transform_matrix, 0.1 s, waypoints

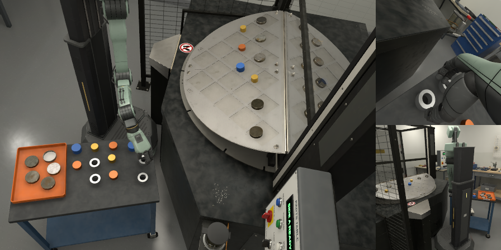R 421 -391 809, 0 0 -100, 83 -56 0, 75, tips 19 9 148, 31 103 150, 8 103 150, -13 48 80. Base. Camera 842 -1142 2292, -15 56 -81, 92 39 9
matrix: 0.557 0.830 0.001 0.421 0.830 -0.557 0.002 -0.391 0.002 0.000 -1.000 0.809; gripper: 0.075; thumb: 0.019 0.009 0.148; index: 0.031 0.103 0.150; middle: 0.008 0.103 0.150; ring: -0.013 0.048 0.080
base: 0.000 0.000 0.000

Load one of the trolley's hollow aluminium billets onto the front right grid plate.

matrix: 0.556 0.831 0.001 0.422 0.831 -0.556 -0.003 -0.391 -0.001 0.003 -1.000 0.780; gripper: 0.064; thumb: 0.019 0.015 0.148; index: 0.031 0.098 0.150; middle: 0.008 0.098 0.150
base: 0.001 0.000 -0.001
